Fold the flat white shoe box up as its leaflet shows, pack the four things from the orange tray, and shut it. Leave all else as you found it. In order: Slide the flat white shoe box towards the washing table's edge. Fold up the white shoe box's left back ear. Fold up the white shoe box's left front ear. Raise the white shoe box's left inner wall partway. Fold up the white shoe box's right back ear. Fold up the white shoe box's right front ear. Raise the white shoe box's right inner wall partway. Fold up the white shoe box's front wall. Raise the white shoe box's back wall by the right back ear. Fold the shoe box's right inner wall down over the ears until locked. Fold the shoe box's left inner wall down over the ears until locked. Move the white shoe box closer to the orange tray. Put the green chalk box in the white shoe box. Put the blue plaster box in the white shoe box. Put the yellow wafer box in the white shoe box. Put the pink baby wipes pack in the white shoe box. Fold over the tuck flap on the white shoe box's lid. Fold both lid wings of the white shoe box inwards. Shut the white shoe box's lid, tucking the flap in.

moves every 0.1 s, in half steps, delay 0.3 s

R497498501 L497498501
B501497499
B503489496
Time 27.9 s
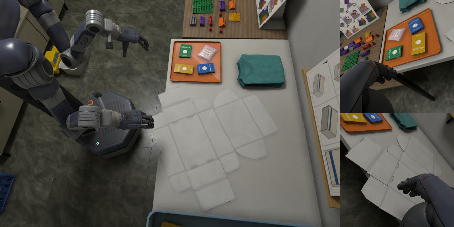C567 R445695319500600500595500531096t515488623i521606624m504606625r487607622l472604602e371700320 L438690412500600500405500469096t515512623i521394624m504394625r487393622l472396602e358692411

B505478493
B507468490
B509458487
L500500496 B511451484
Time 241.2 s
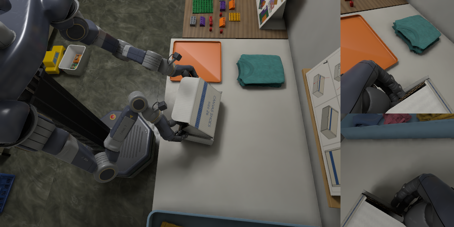C567 R495697311575562523503532405016t512529623i521562626m505558626r488553621l472554609e414696275 L510697364553562442447470421001t515463625i521447626m504447626r488452621l472451609e420696419

R497496501t501493501i500508501m500509501r499512501l499512502
R485492504t500482502i500518501m500517501r498524501l499520501
R462492508t500479501i500519501m500520500r499520501l498522501
R455492500496494500500t500483500i500513500r501512500l500516499e462518510
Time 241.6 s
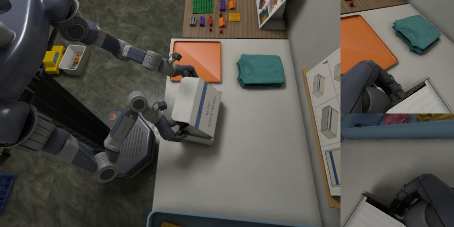C567 R495697312575562523503531405010t515535623i521560625m504559625r488555621l473557609e414696275 L510697364553562442447470421001t515463625i521447626m504447626r488452621l472451609e420696420

R466490478490482502500t500492499r501507499l501510499e445520502
R477490461487474504500t500498500l501505499
R484488452487470504500
R488484453487468504500
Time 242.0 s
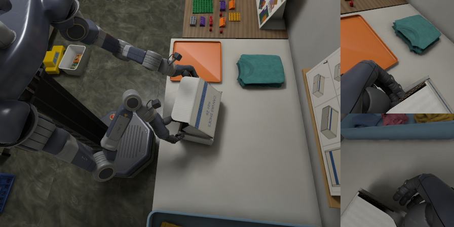C567 R488695312574563524507529405051t515513624i521580626m504580625r487577622l472580610e406699276 L510697364553562442447470421001t515463625i521447626m504447626r488452621l472451609e420696419

R488482456485468504500
R495468466482468504500
R503444477484468505500
R510428485485468504500e574458432
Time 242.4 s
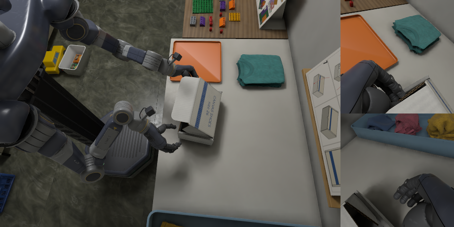C567 R485692301563569535530519407053t515513624i521581626m504581625r487581622l472584609e394702275 L510697364553562442447470421001t515463625i521447626m504447626r488452621l472451609e420696419

R514420494485468504500e588444428
R518424505484468505500e590434438 Lt502484494i500507497r500501500
R521434520484468505500e584434457
R525450539484468505500e577442481
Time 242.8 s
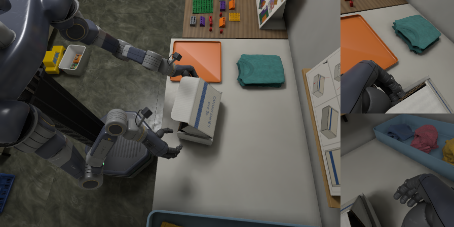C567 R486680298553575539549510414053t515513624i521581626m504581625r487581622l472584609e407694262 L510697364553562442447470421001t515463625i521447626m504447626r488452621l472451609e420696420

R532466561487468504500e572448500
R537478577487468504500e567452514
R539486582485468504500e564454523
R539488582485468504500e560456528
